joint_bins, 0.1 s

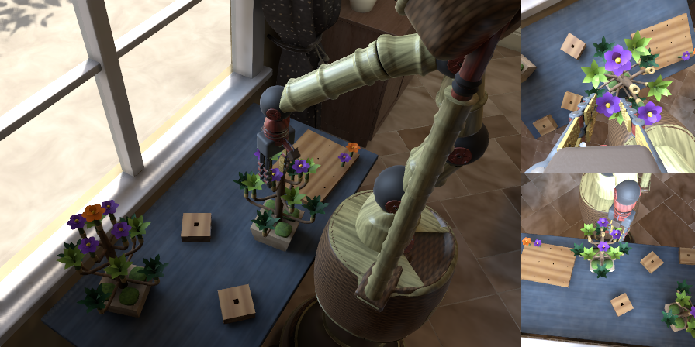R joints -17 -21 29 122 -5 51 40, 355 83 399, 2 -7 -100, -34 -94 6, 44. Torso joints 248. Base. Camera -83 839 1390, 36 -56 -75, -82 -56 3

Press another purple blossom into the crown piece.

128 128 127 127 128 130 128 57 128 128 128 128
